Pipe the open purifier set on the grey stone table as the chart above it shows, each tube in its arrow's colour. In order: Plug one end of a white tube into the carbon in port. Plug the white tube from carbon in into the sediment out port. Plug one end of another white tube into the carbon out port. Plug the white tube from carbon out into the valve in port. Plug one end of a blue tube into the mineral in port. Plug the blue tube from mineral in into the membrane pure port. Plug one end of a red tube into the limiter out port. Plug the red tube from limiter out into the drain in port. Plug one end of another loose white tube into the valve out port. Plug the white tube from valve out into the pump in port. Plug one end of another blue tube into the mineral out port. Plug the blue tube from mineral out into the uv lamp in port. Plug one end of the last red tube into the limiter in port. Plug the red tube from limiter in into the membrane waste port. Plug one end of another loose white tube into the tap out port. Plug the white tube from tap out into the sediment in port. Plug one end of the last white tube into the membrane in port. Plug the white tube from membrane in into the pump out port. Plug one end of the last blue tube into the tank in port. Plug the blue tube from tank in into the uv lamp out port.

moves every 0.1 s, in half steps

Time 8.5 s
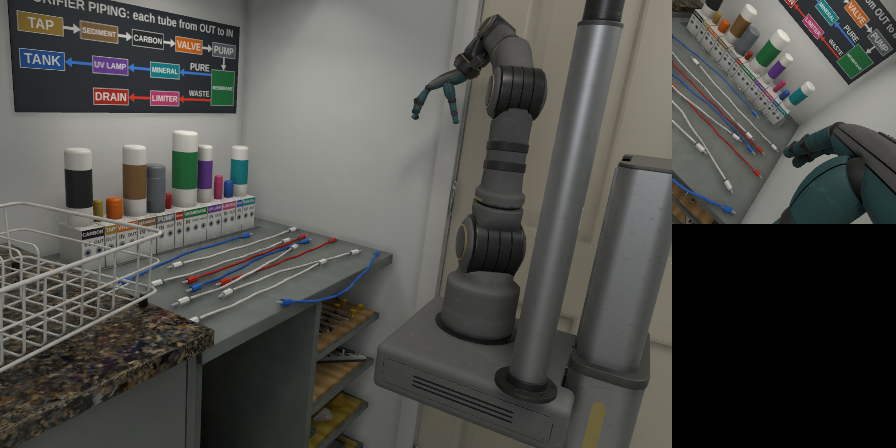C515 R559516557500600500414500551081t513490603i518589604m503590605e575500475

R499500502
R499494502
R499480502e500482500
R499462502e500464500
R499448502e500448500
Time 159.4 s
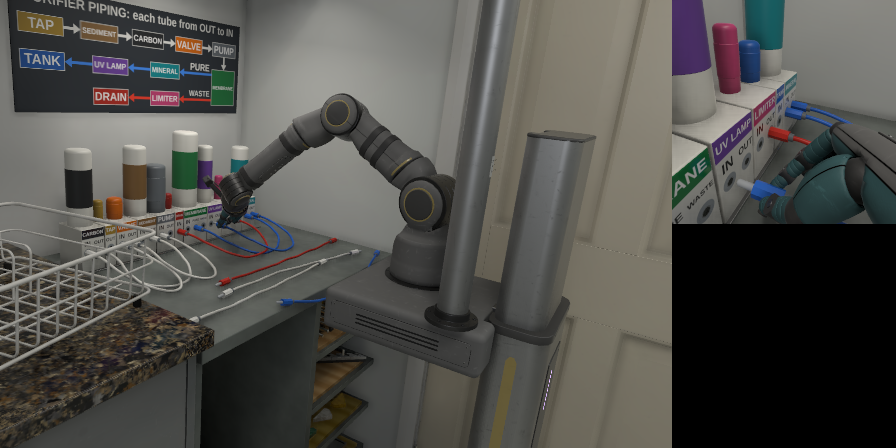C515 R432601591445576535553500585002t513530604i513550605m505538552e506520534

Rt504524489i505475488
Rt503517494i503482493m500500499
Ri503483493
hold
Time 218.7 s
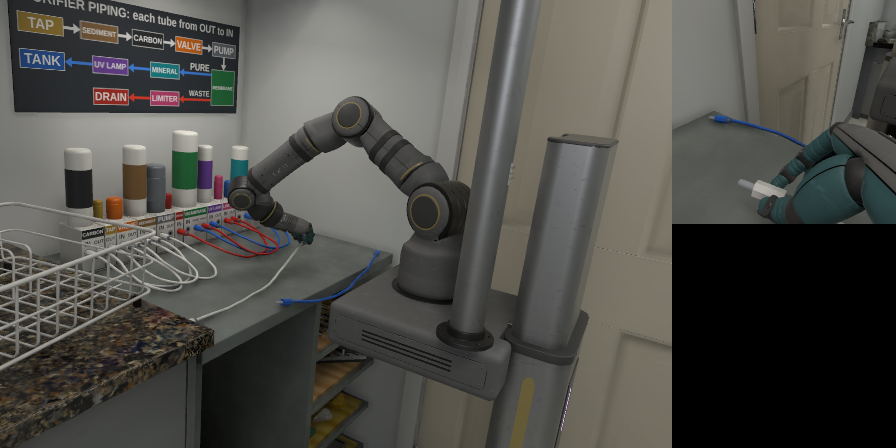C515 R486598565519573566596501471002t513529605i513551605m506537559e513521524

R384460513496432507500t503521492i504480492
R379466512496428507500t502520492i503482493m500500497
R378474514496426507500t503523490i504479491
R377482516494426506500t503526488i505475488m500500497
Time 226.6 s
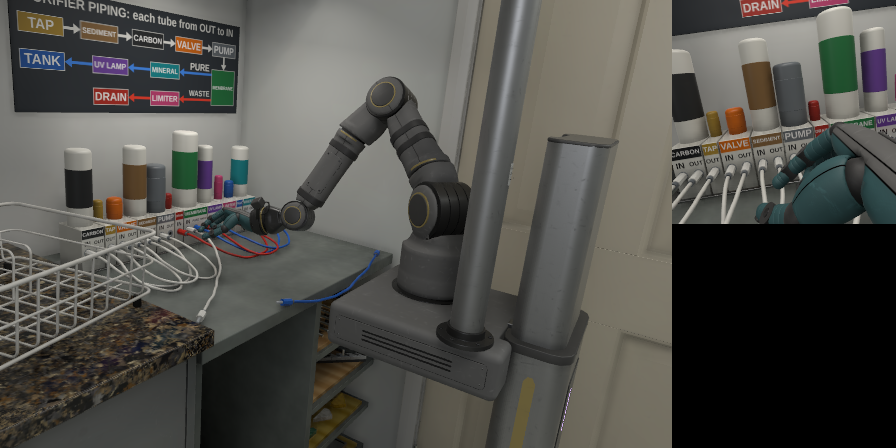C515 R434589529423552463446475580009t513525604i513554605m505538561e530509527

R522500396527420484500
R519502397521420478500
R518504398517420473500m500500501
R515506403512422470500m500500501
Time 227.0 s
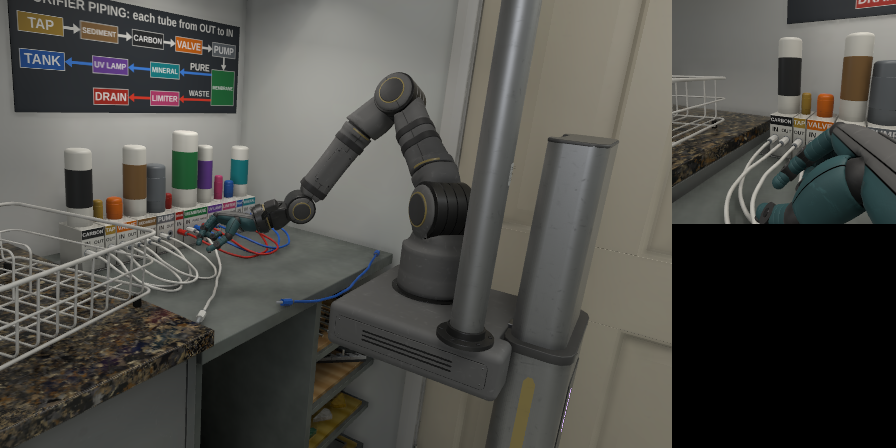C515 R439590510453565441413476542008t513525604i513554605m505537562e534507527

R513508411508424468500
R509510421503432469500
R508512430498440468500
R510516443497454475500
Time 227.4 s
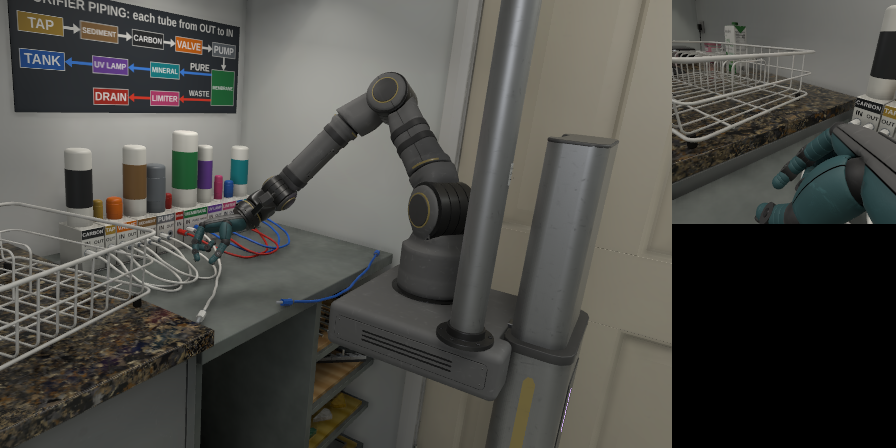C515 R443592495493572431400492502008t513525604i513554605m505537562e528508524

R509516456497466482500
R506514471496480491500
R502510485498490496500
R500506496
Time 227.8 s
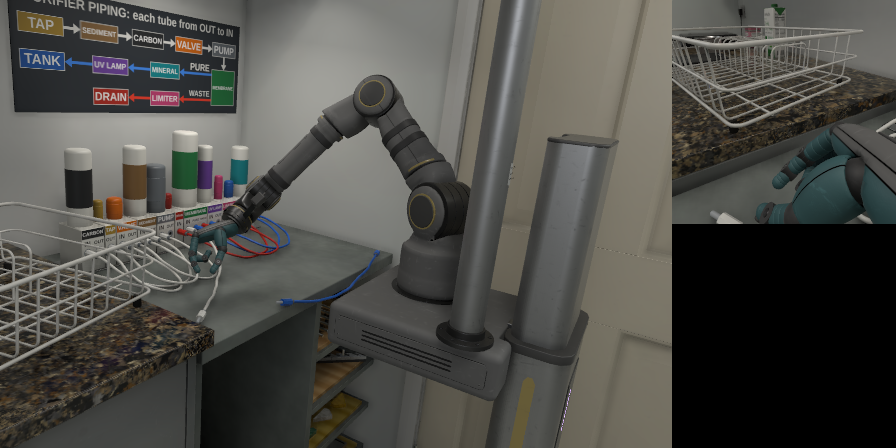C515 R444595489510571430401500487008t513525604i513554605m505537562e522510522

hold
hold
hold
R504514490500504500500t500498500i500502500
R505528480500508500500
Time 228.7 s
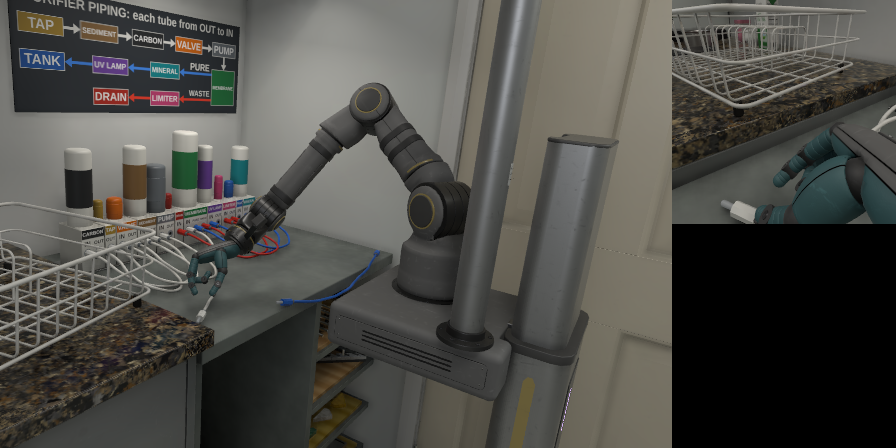C515 R445605482504571429400500495011t512523604i513556605m505537563e521515526

R506546471502510501500e501548543
R504532482
R502522489
R501514494
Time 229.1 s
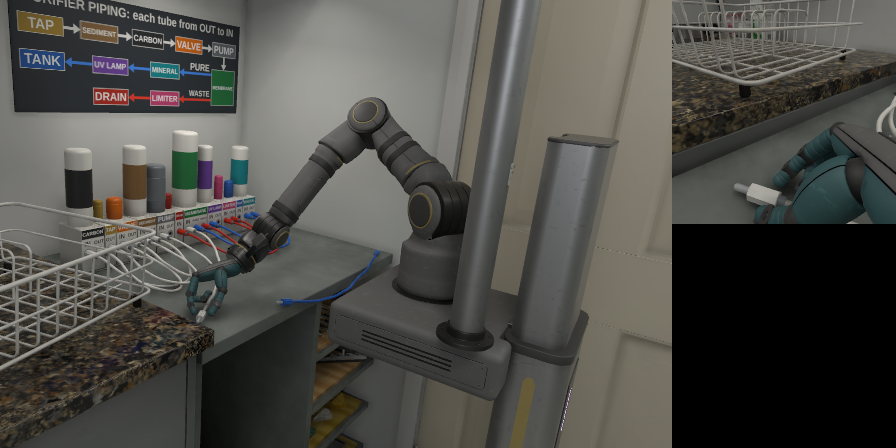C515 R446611477500571430400500500011t512523604i513556605m505537563e520522532

R500508496
hold
hold
hold
R501504498t499505500i500496500
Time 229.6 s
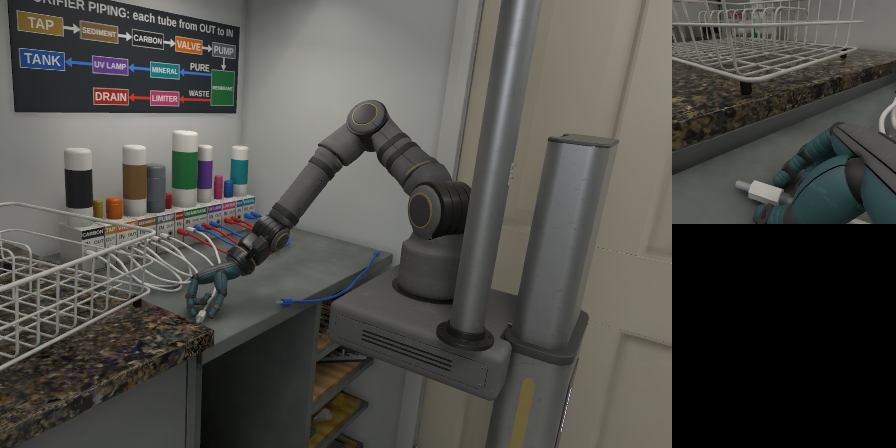C515 R446612477500571430400500500011t514523604i513556605m505537563e520523532

hold
R499506497i500495500
R501504498t499505500i500494500
R500500500t499505500i500494500
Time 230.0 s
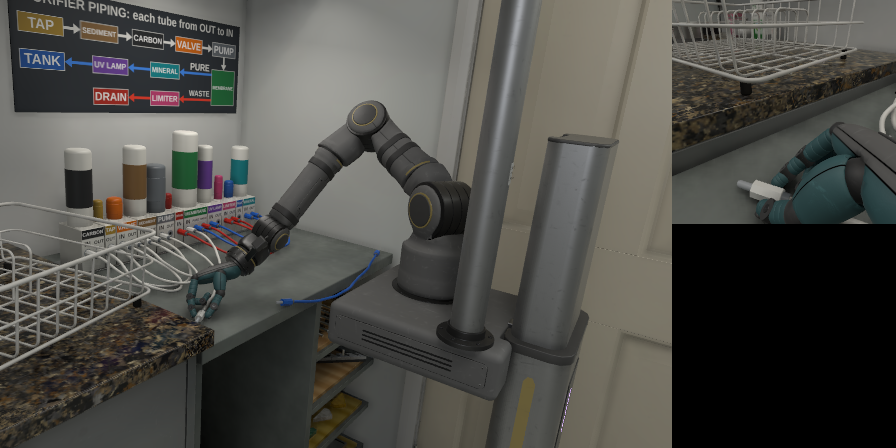C515 R446612477500571430400499500005t514527605i513553606m505537563e520523533

R502492501i500493500
R500478504500502500500t500506498i501491497
R497462512500504500500t502519492i504479491m500500498
R494450529499512502500t503526488i505474487m500500497
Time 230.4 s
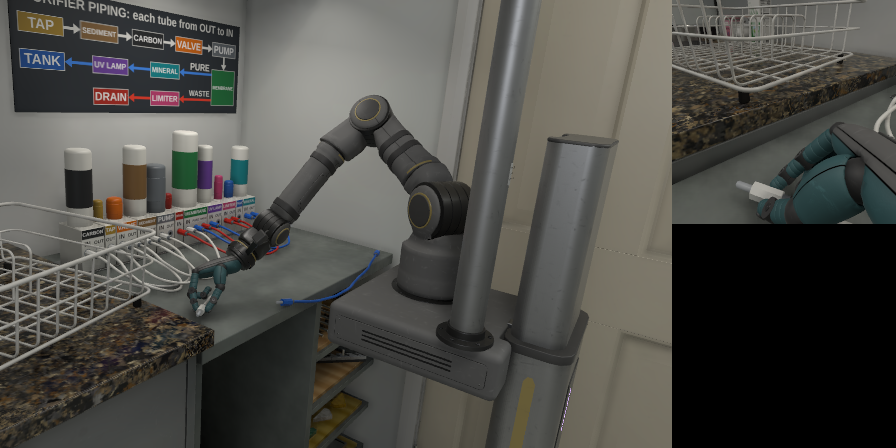C515 R446608478499571430400500501003t513528605i513549606m505537562e521520531

R489446548500522504500t502519492i503483492
R483448569499536509500t502517494i503485494m500500497
R481452584498548511500m500500497
R479460595497560512500t502516494
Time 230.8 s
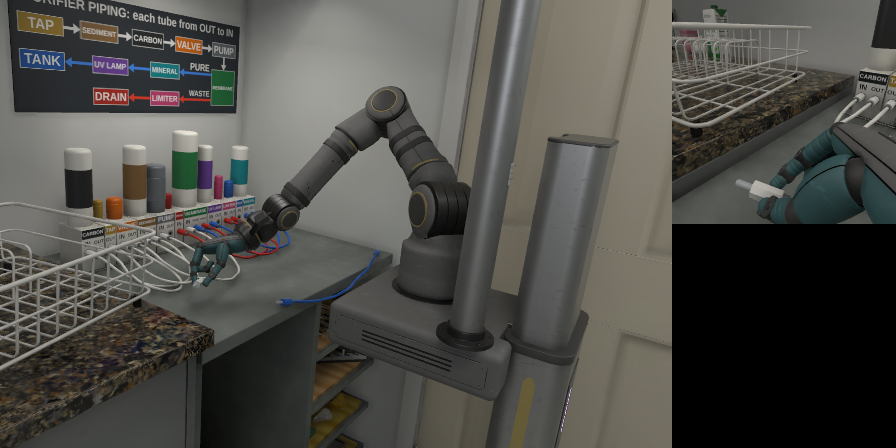C515 R443600488483571431402496519002t513529604i514550606m505537559e529515532

R477466601494568513500
R472472605493576515500t502518493i502483493m500500497
R470476609492578514500t502521491i502479490
R469480610489580510500t503524489i503476488
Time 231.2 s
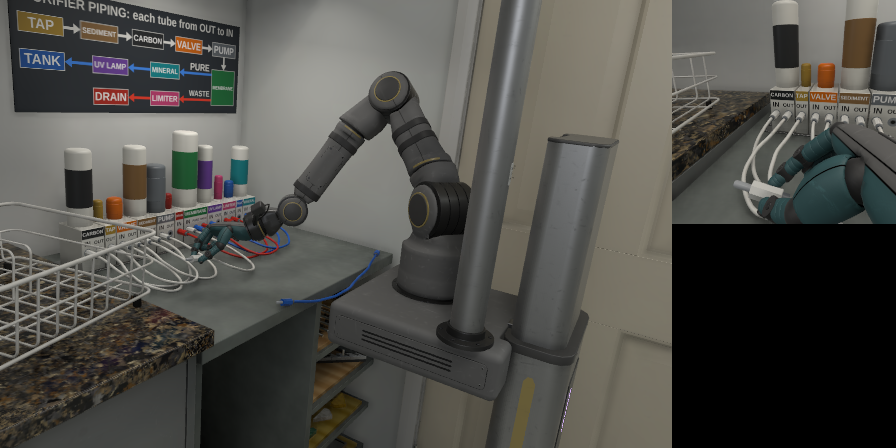C515 R436594508447565445422490562002t513529604i516550606m505537555e530507525

R470484609487580506500t504527487i503473486m500500498
R469488608483580504500t505530484i504471483m500500498
R467490607481578500500t506533482i506468481
R464494607482578496500m500501499
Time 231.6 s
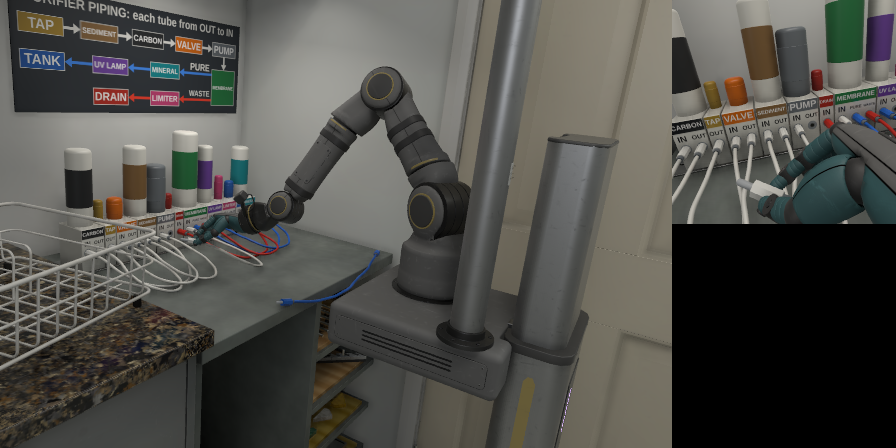C515 R431592525427560466454495589001t514530604i513550605m505537553e525505519

R461496605480578490500
R460500602481580488500i507469481
R458504599481580486500
R456510590483578482500
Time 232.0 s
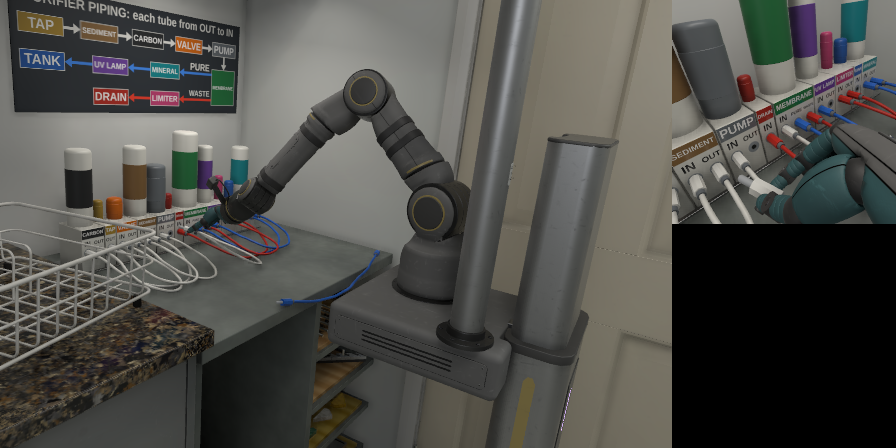C515 R424592547422563498505509599002t516530604i513549605m505538553e517507512

R454516582482574480500e432562496
R456524567485566479500t501532482
R462532554487556480500
R471536536491542485500
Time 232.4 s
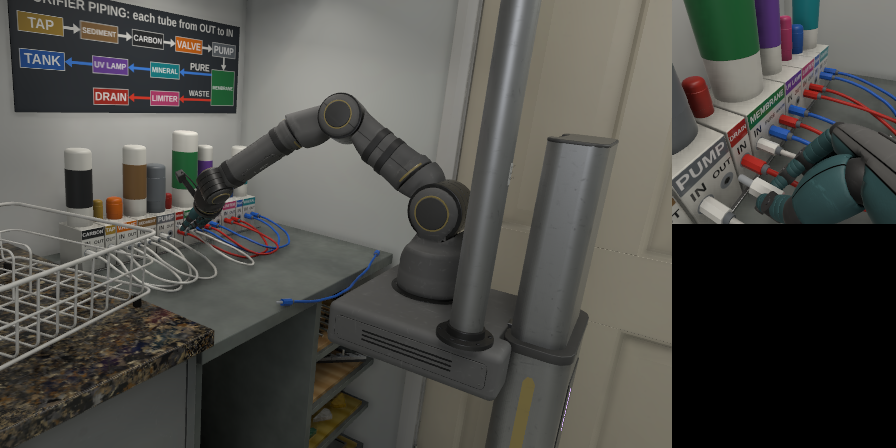C515 R416597559434573520543514589002t516530604i513549605m505538553e505519512

R477536521495530490500
R485526512497518493500
R491518506499508497500
Rt500530484i506471483
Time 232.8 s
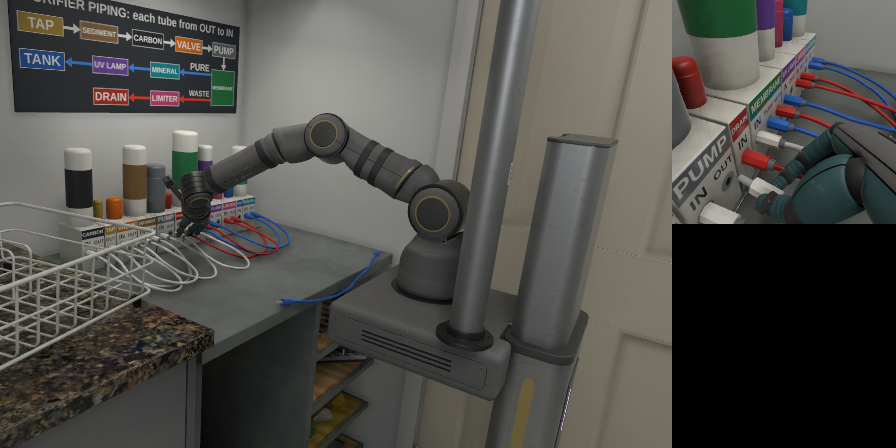C515 R414602561440576525553514584002t516530604i513549605m505538553e499529513

Rt498523490i504477489m500500499
Rt497516494i503484494
Rt498515494
Ri502484494
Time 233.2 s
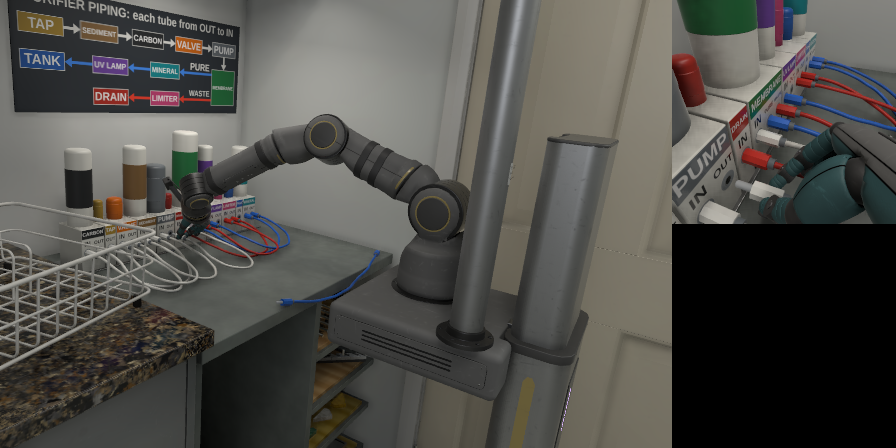C515 R414602561440576526553514584003t513529604i514550606m505538552e499530513

hold
hold
R496500502500504500500
R492500502500506500500
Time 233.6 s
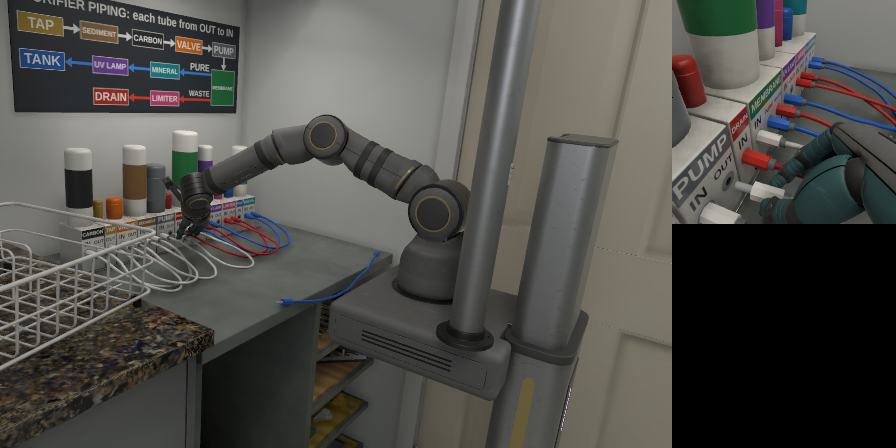C515 R414602561440575526554514583002t512529604i514550606m505538552e499530513

R488500504498508499500t503515494
R490500505
R490500505
R492500505500502500500
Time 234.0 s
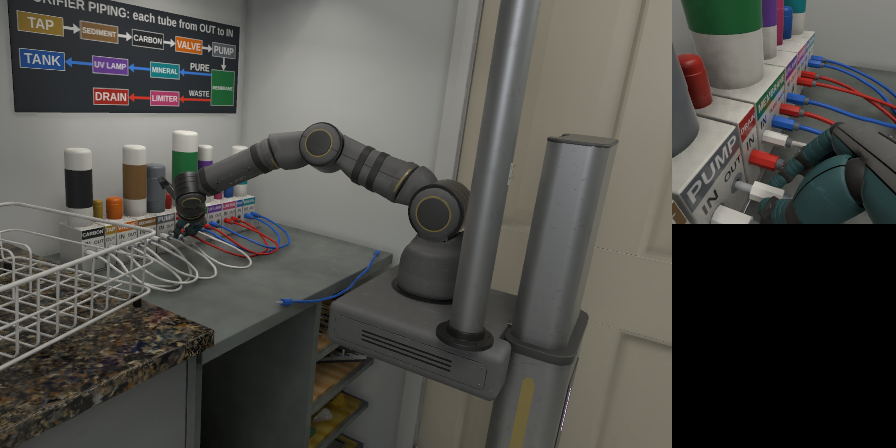C515 R412602562441576528556514581003t513529604i514550606m505538552e497534512

hold
hold
hold
R495498504
R490496508500498500500
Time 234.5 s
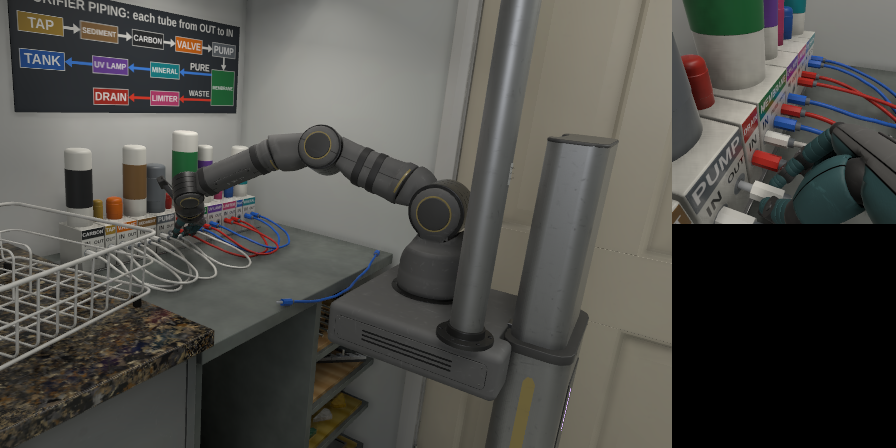C515 R411602562441576528557514581003t513529604i514550606m505538552e497535512

R485496509t503516494m500500501
R480496509502498501500t504519493i502481492
R477498507501498503500t505522491i503477489
R475498506t505525489i504474487
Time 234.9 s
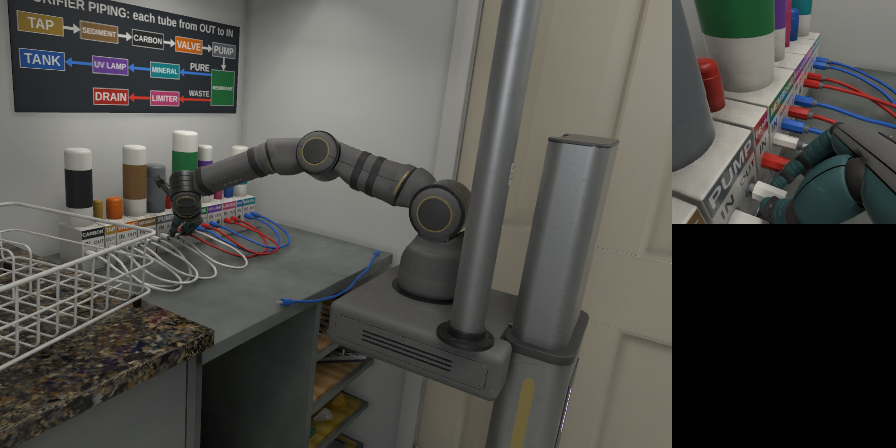C515 R409601563441576528556514581002t512530604i513551606m505538553e496539512

R475498506501498503500t506528486i506471484
R472500506t505530484i507468481
R473500502501496503500t505530483i507466479
R476500501
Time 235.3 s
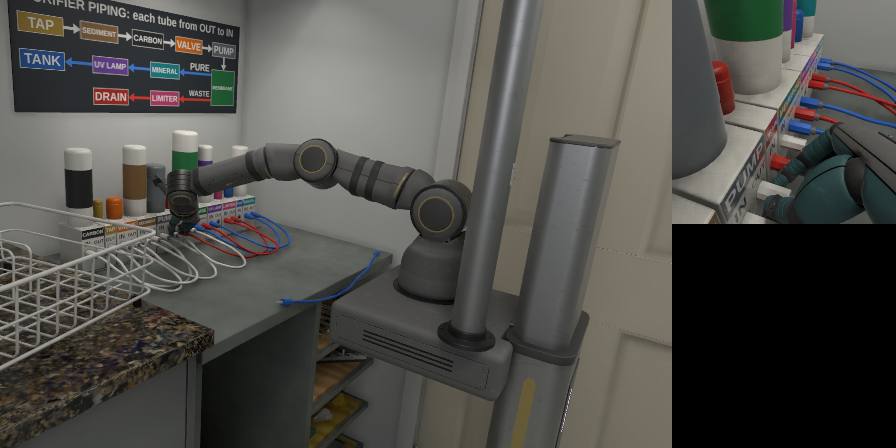C515 R407601564441576528556514581000t510533603i513553606m505538553e494543511

R476500501500496504500
R478498501
R486500503501498503500
R495500504
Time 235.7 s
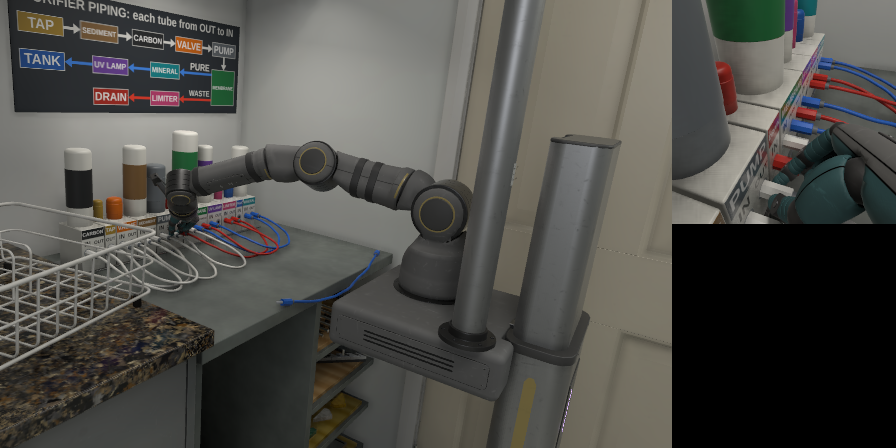C515 R407601564441575528556514581000t509535602i512554606m505538553e494544511

R502502504500498500500
R509504505
R506504506501498498500
hold
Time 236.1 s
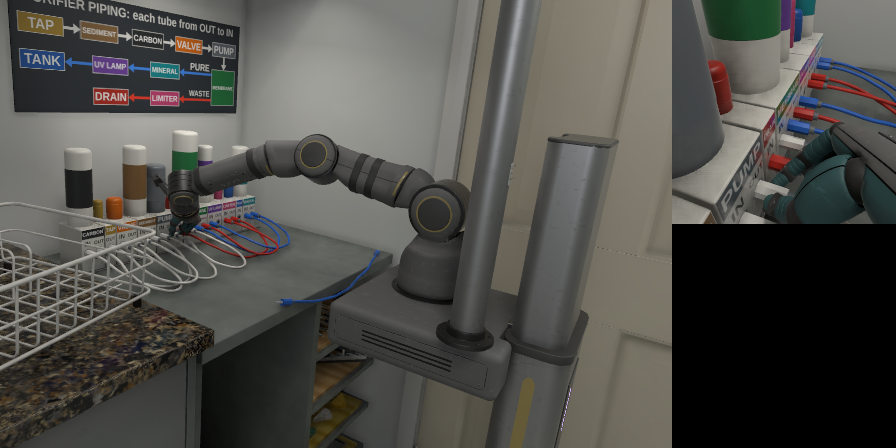C515 R408601564441575528556514582000t512532603i513552605m505538553e495540512

Ri507466481
R500500504500500500500
hold
Rt503523489i505474488
R502502504t501509497i502491497
Rt500499500i500501500
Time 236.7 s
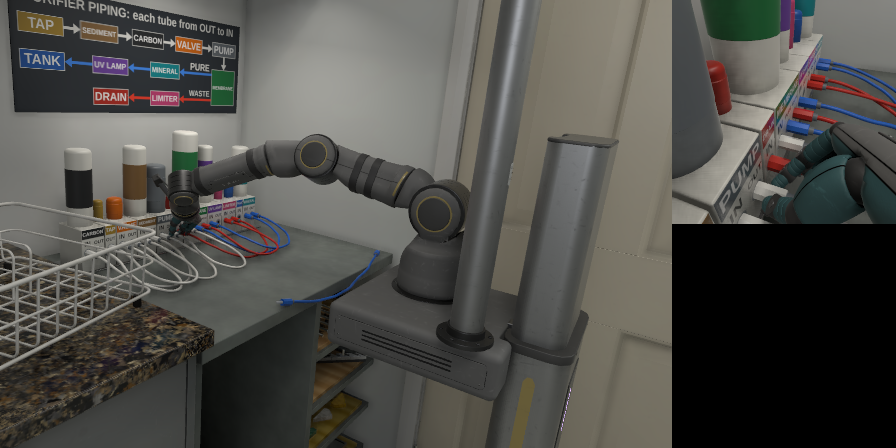C515 R408601564441576528556514581002t512531603i513551605m505538553e495540512

Ri500501500
R502500504t500499500i500502500
R503496502t500499500i500503500
R506490501
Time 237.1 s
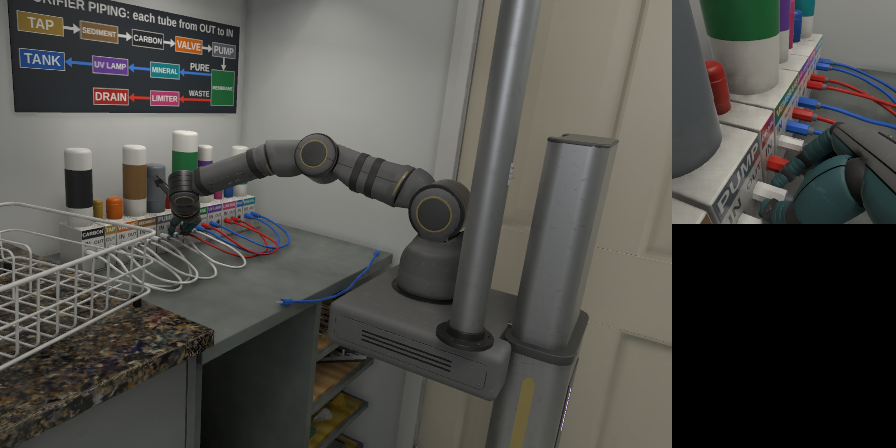C515 R408601564441576528556514582005t512528604i513552605m505538553e495540512

R518478502t500500499
R532468501498502499500i499503500
R554460503498506499500t500499500i499500500m500500501
R575460504499510497500t501497501i500499500m500499504
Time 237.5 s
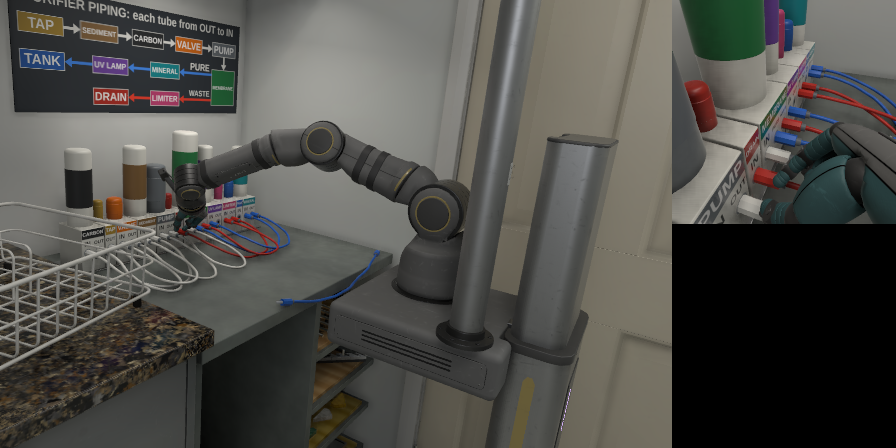C515 R413597564441576528557514581006t512528603i513556605m505538553e499532513

R599464507499516497500m500498506
R615470508499522494500m500499504
R629476512500530493500m500498504
R634482515501534491500m500499503
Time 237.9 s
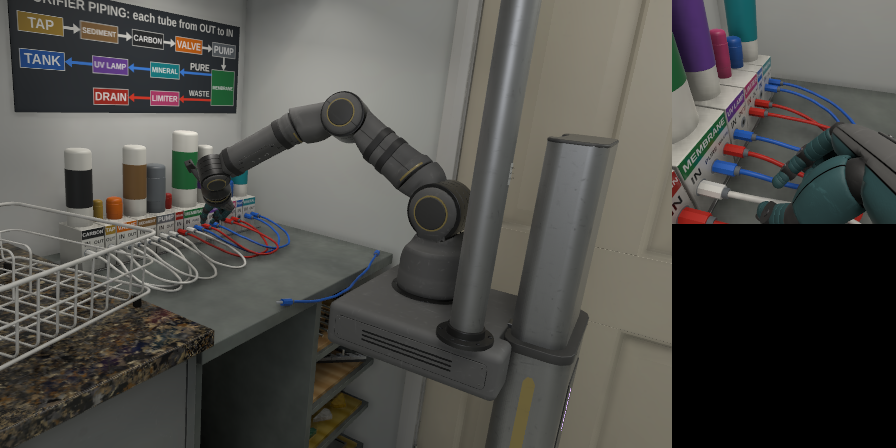C515 R428592565445577534565513575007t513526604i513554606m506536558e508517514

R638486517501538491500
R639490515501540491500
R638492517502542489500m500501501
R638496517504542490500m500501501
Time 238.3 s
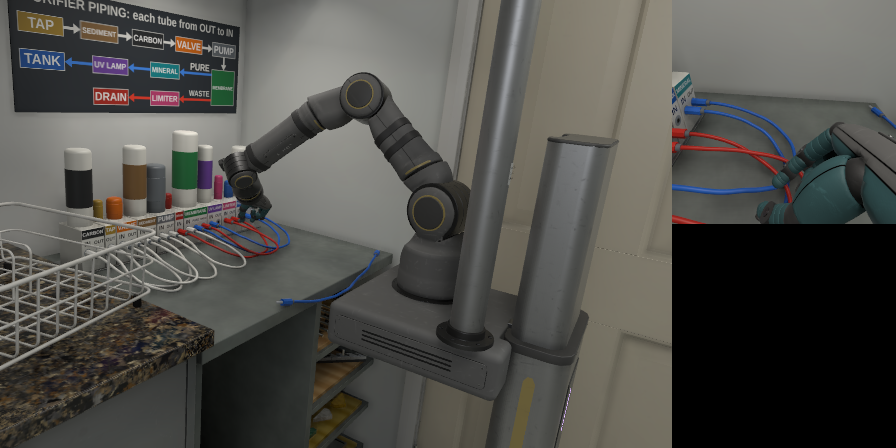C515 R455589568460579546582508557007t513525604i513554606m506535561e516508512

R637498519504542490500
R638500517504542493500m500501501
R639502518504542493500
R638504520506542494500
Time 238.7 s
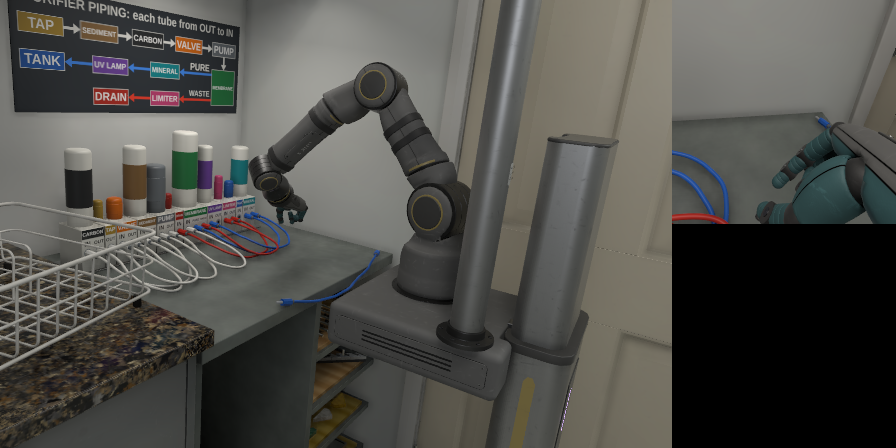C515 R480589572476579557593503536008t513525604i513554606m506536562e523503511

R637506519508542495500
R636506520509542496500
R634506519509542496500
R631508520509542496500
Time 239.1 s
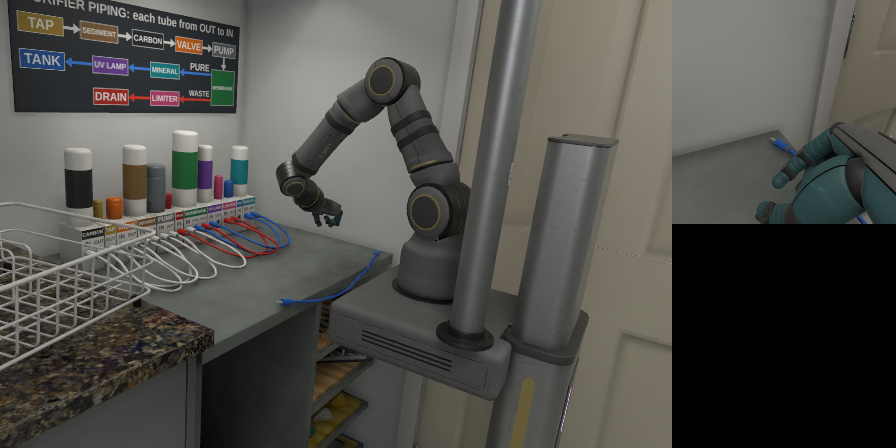C515 R504590575492576565599500512008t513525604i513554606m506537562e528500511

R623510518508540498500
R614512517508538498500
R601512515507532500500
R586514513507526500500
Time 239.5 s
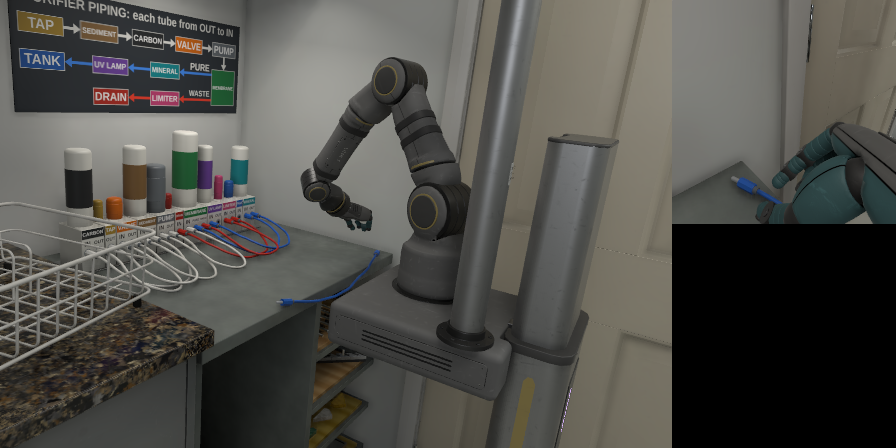C515 R525592578508573568599499489008t513525604i513554606m506537562e531499513

R568514512504520500500
R553514509504514500500
R534512507
R517510503
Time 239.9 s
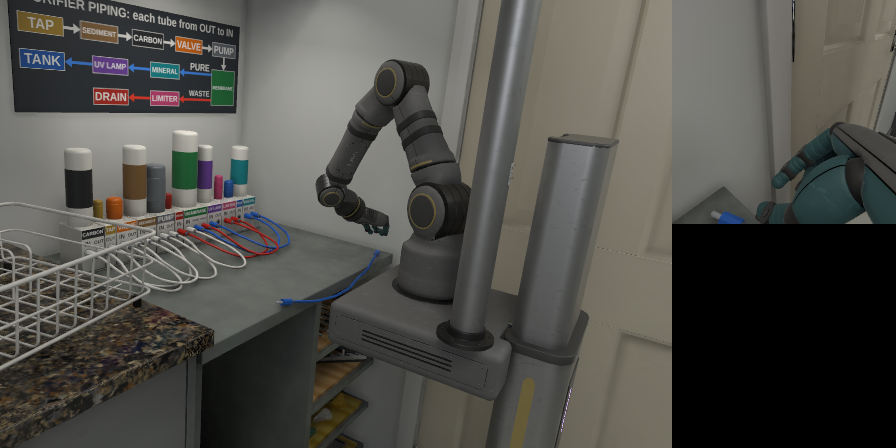C515 R536594580514571569598500479008t513525604i513554606m506537562e532500515

R506506501
hold
hold
hold
R500514512500502500500t500497501i500502500
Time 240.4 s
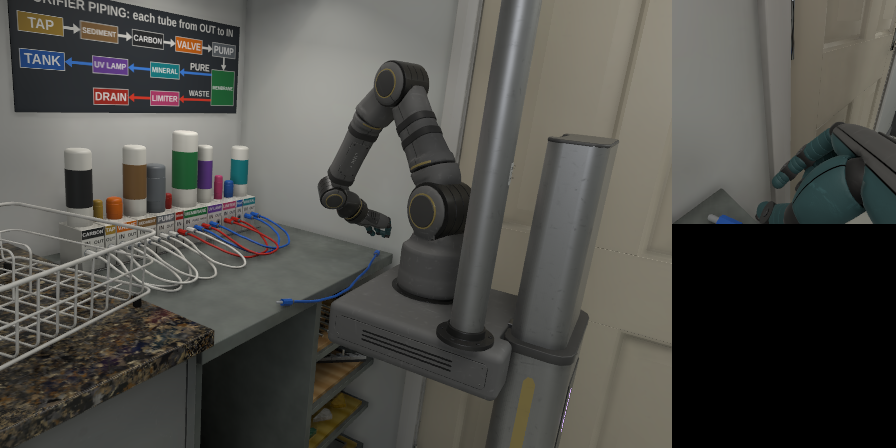C515 R536595580514571569598500479008t513525604i513554606m506537562e532500516

R502530523
R506548536498504499500
R507558542t500499500
R506560544
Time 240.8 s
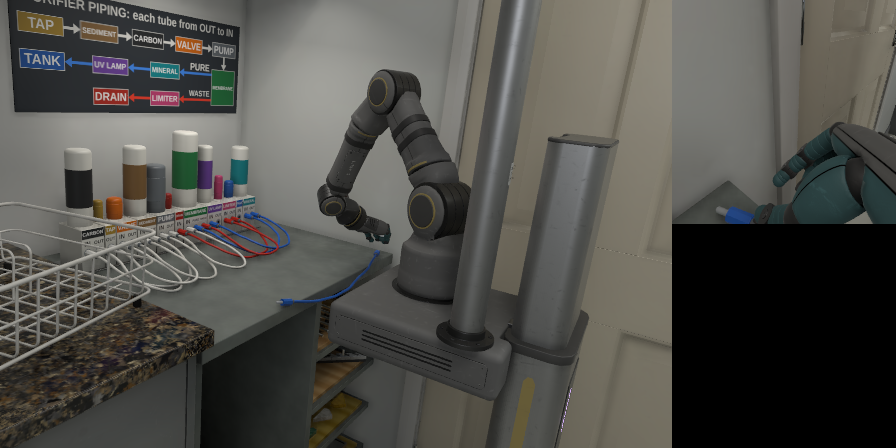C515 R537602585516571569597500477011t513523605i513556606m506537562e529506522

R505558541500502500500
R504546531
R505534519
R503522511
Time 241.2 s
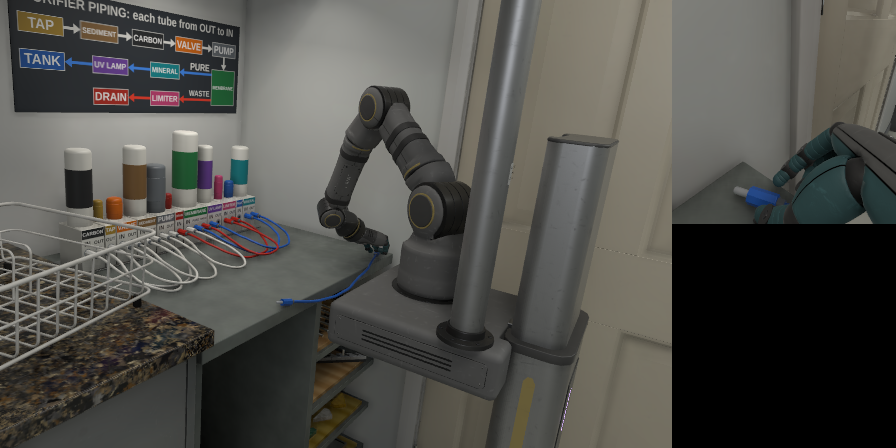C515 R538611591517571568597500476011t513523605i513556606m506537562e526513528

R500514507
R500508504
hold
Ri499500500
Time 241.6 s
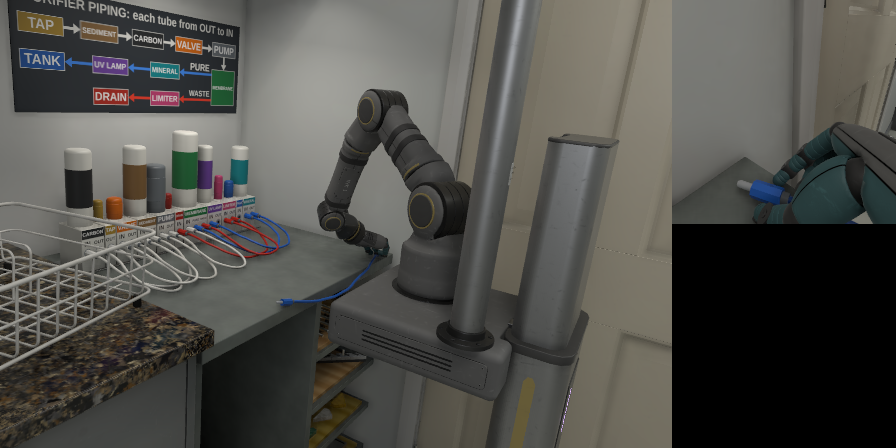C515 R538612592517571569597500476011t514523605i513556606m506537562e525514529

Rt498499500
hold
Rt499503500i500497500
R501506503t499505500i500495500
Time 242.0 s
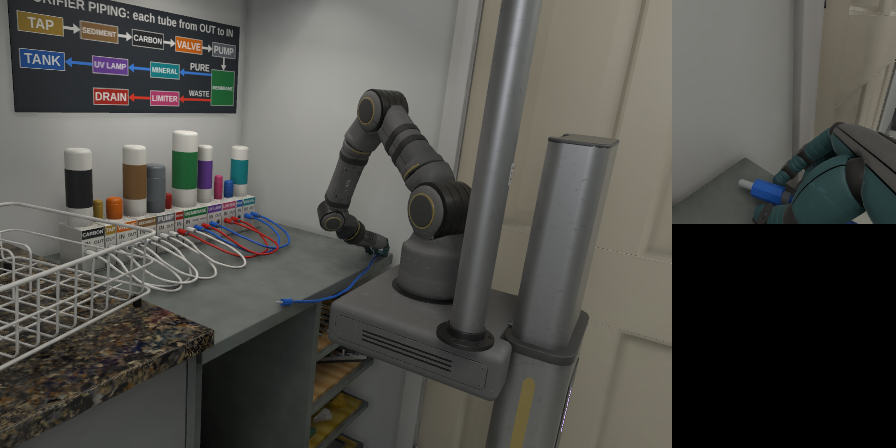C515 R538612592517571569597500476011t514523605i513556606m506537562e525514529

hold
R500506504t499505500i500494500
Rt499505500i500493500
R494502506t499505500i501493500
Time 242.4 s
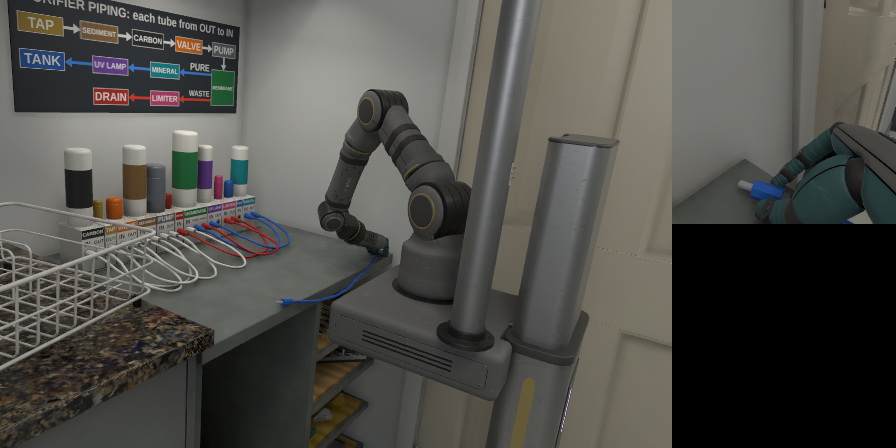C515 R539612592517571569597499476005t514527605i513552606m506537562e525515529

R489498507t499502499i500495499
R478488512t501514494i503483493m500500499
R470476519t502526487i505471485m500500497
R458462526t504531485i506470483
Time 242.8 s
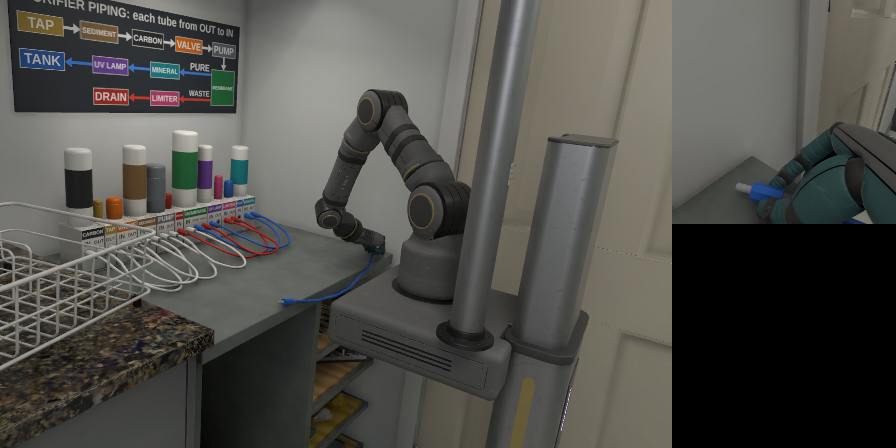C515 R536610593517571568597500476002t513528604i514549606m506537561e525514529

R448450531t503524490i504477489m500500497
R437438534500496500500t503517494i502484493m500500497
R428430533499490502500
R418434529499480502500m500500497
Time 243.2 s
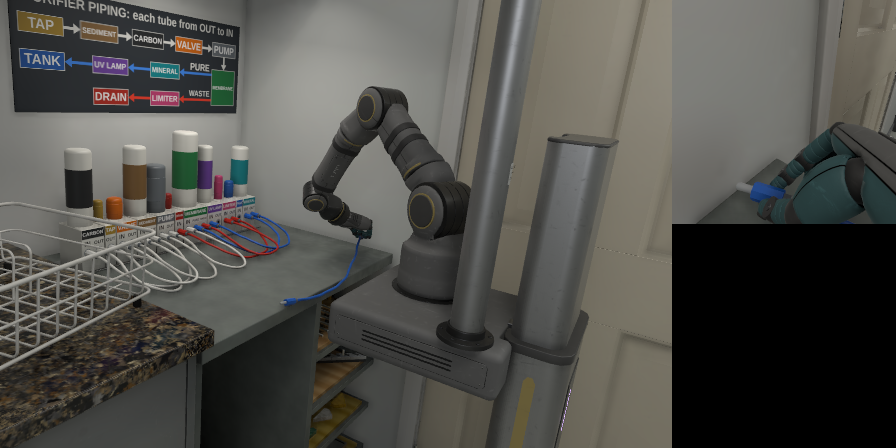C515 R526601599515571569598500478003t513528604i513549606m506537557e525513528

R407442525496470502500
R397454521496462502500t503521492i504480492m500500498
R393466521495454504500t502517494i503484494m500500498
R390474521495450504500t502519493i503482493m500500498
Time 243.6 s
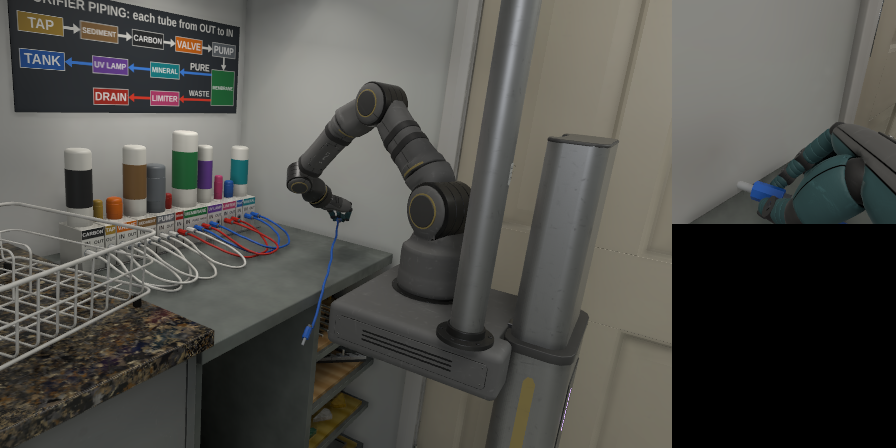C515 R508592603500573568600501498002t513529604i513550606m506537555e524511525

R389482523494448506500i503481492m500500498
R389486523494448506500t502517494i503483493m500501498
R389492523494448506500t503518493i503481492
R389498523497446505500t506521491i498478489
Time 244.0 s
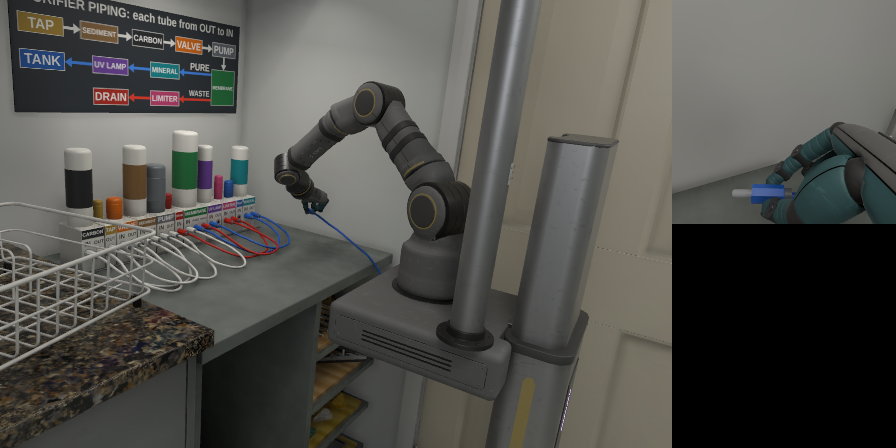C515 R488590607478575562596505529002t510530604i515550606m506538553e522512524

R388502525497446505500t508524489i503475487
R388508525494446506500t508528486i506472485
R390514526494448506500t507531484i507470483
R398522524494448506500t506533481i507467480
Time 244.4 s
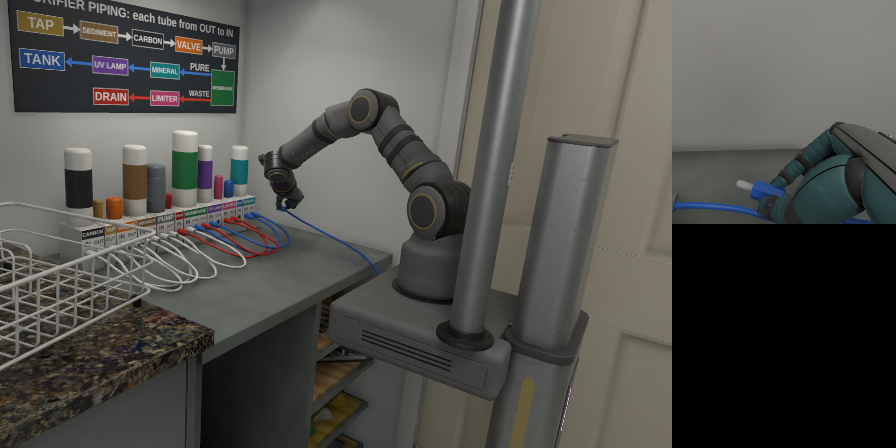C515 R468591610458576549581508557002t514529604i513550606m506538552e520516527

R405528524497450505500
R419532520497452505500
R432536519497458505500t504532482
R451538514495468504500
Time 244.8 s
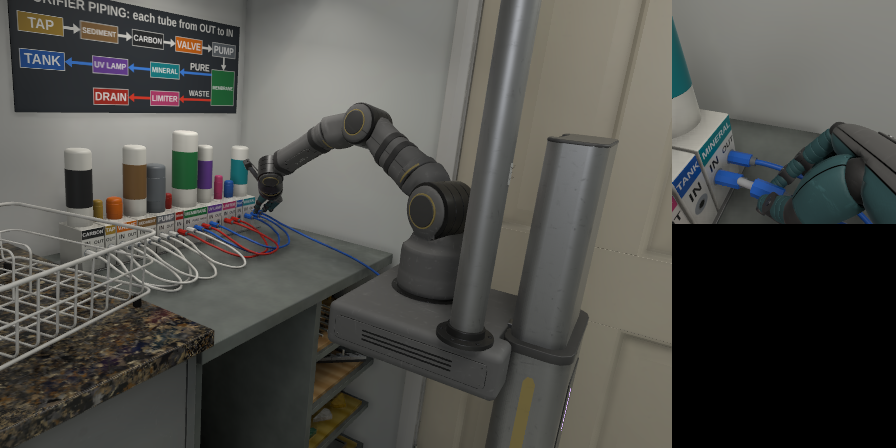C515 R452596614444576533562512578002t515530604i513550606m506538552e518524532

R468536511496478502500
R481528507499488502500t503530484i507469482
R491518504499494502500t502523490i505476488
Rt501516494i503483493m500500499
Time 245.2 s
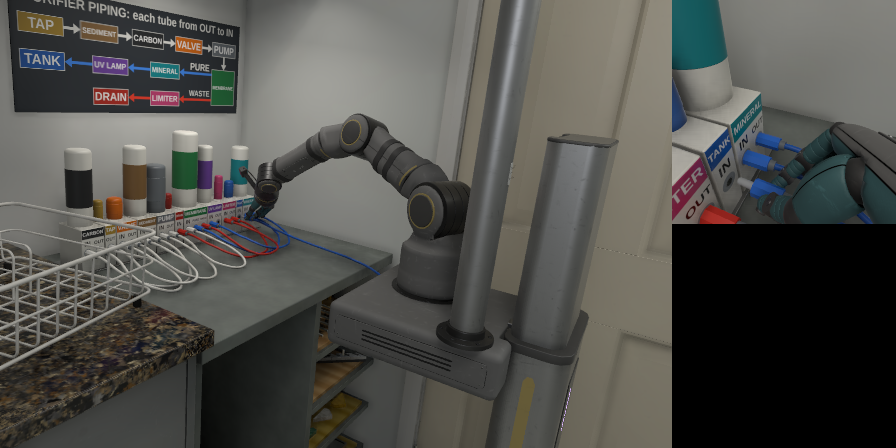C515 R448601615440576526553513583002t515530604i513550606m506538552e517529534

Rt500515494
R500500500
hold
hold
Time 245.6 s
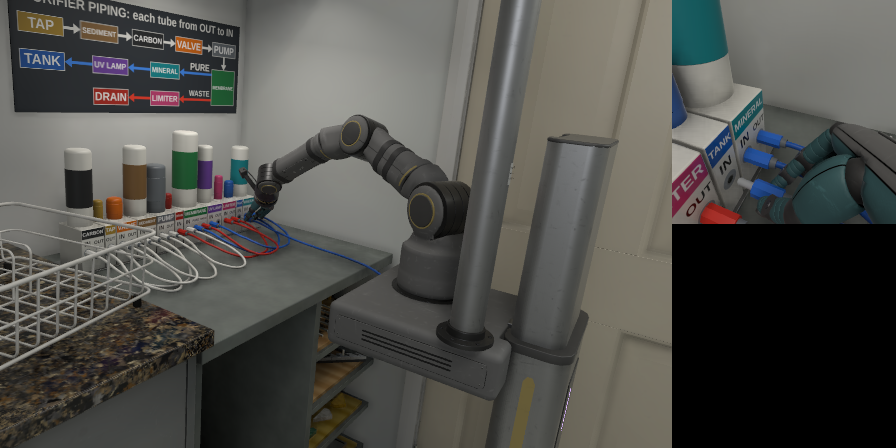C515 R447602615440576526553514584003t515529604i513550606m506538552e517530535

R498500503502498501500
R494500506502496501500
R491500506
R490500505500496500500
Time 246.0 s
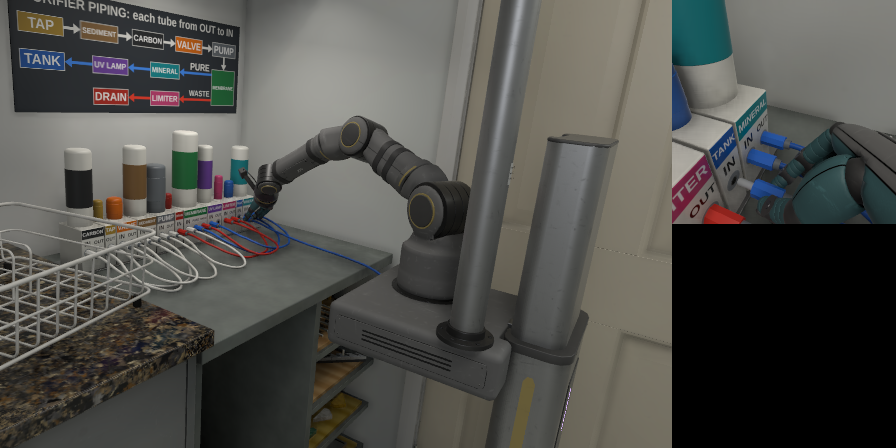C515 R447602615439575525552514584003t515529604i513550606m506538552e517531535

R490500505
R492500505
R495500504
hold
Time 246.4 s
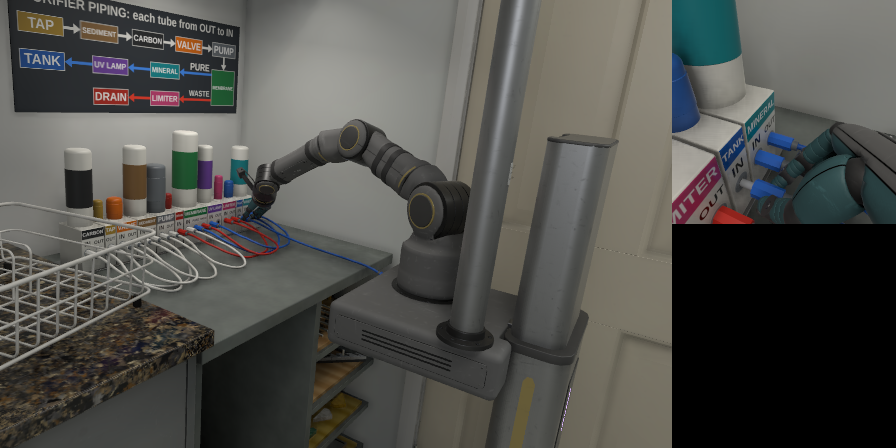C515 R445602616439575525551514585003t515529604i513550606m506538552e517532535

hold
hold
R496500502
R492500505
